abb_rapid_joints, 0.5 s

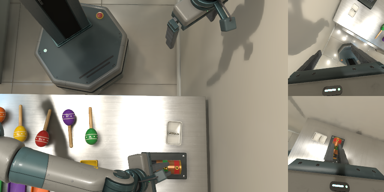R joints 82 15 -89 55 -82 58 -29, 825 -13 116, 21 45 -87, 90 -43 0, 16. L joints -39 147 33 114 124 -57 49, 544 259 280, 0 0 -100, 0 -100 0, 128. Torso joints 784. Camera 717 -18 963, -14 10 -99, 57 82 0
T_ROB_R: MoveAbsJ [81.7,15.3,-88.9,55.1,-81.7,57.6,-29.0], vmax, fine, tool0;
T_ROB_R: g_MoveTo 15.9;
T_ROB_L: MoveAbsJ [-39.2,146.5,32.6,113.7,123.7,-57.3,48.7], vmax, fine, tool0;
T_ROB_L: g_MoveTo 128.0;
Set_torso [784.4];

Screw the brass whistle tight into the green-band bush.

T_ROB_R: MoveAbsJ [81.3,14.6,-87.7,52.6,-79.8,59.2,-35.1], vmax, fine, tool0;
T_ROB_R: g_MoveTo 0.0;
